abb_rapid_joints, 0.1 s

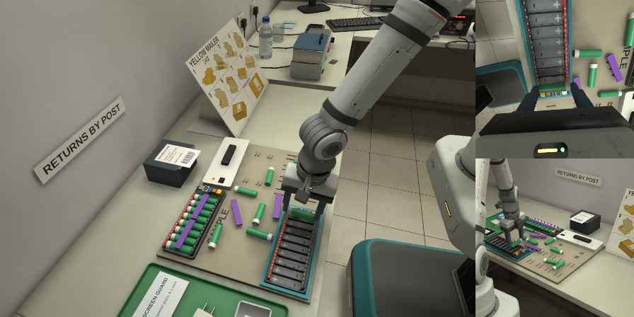R joints -24 31 118 -6 27 -55, 501 186 827, 9 -1 -100, 99 -11 9, 64. Torso joints 456. Base. Camera 515 664 1408, 20 -72 -66, -97 -23 -5
MoveAbsJ [-24.1,31.4,117.9,-5.7,26.6,-54.6], vmax, fine, tool0;
g_MoveTo 63.8;
Set_torso [456.4];
Set_base [0.0,0.0,0.0];

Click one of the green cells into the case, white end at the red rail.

MoveAbsJ [-23.9,32.2,118.2,-5.8,25.6,-54.6], vmax, fine, tool0;
g_MoveTo 55.4;
Set_base [-0.1,0.0,0.0];
